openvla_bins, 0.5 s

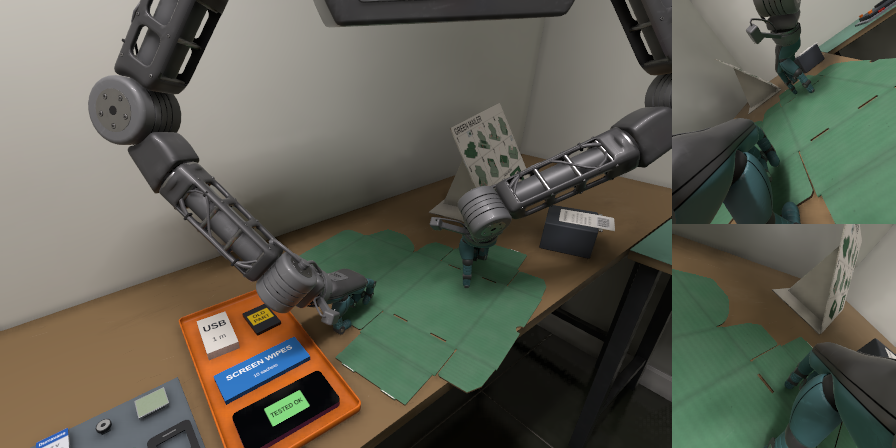R 297 105 847, 4 89 45, 38 -43 82, 48, tips 12 6 126, 14 92 127, 6 45 64, -10 43 56. L 43 182 748, 22 76 61, -63 59 -50, 30, tips 18 -16 107, 16 -77 108, 6 -44 74, -10 -40 66. Base. Camera 513, -4 -89 -46

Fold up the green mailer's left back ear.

128 128 128 128 128 128 130 128 129 128 128 127 128 128 128 128 128 128 128 133 106 124 128 128 128 74 127 127 128 128 128 128 128 128 128 128 128 128 128 128 128
